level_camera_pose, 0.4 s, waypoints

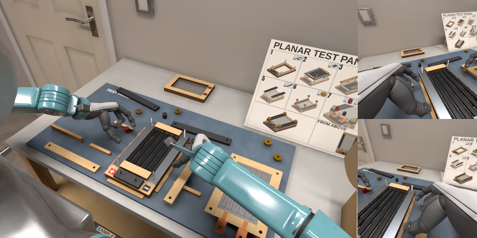R 13 554 462, -50 82 28, 53 3 85, 36, tips 15 8 124, 21 85 125, 6 34 78. L -169 554 558, 52 82 -25, -40 -3 -92, 37, tips 15 -8 124, 21 -86 126, 6 -34 78. Base. Camera 614, 0 67 74, 100 0 0
R503638365450582528553503585036t500500500i500500500m500500500 L458639389552582475460497408037t500500500i500500500m500500500 B500500500

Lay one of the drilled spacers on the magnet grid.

R504635365451583527552503585036 L459634389551582474458497409040t500489500i500511499m498461547
